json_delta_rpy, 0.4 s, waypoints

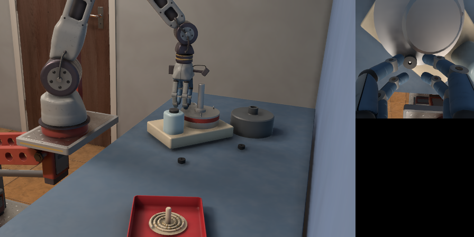R 677 192 109, 0 0 -100, 11 -99 0, 29, tips 18 -24 148, 18 21 147, -18 19 146, -18 -19 146. Camera 1111 -1125 551, -30 89 -34, 94 34 4

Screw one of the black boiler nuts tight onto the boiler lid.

{"arm": {"position": {"x": 2.2, "y": 21.3, "z": -0.8}, "rotation": {"roll": -0.1, "pitch": 0.0, "yaw": -0.1}, "grip": 0.19, "thumb": {"thumb_x": 0.0, "thumb_y": 4.9, "thumb_z": -1.2}, "index": {"index_x": 0.0, "index_y": 0.3, "index_z": 0.0}, "middle": {"middle_x": 0.0, "middle_y": 0.1, "middle_z": 0.2}, "ring": {"ring_x": 0.0, "ring_y": 0.0, "ring_z": 0.2}}}
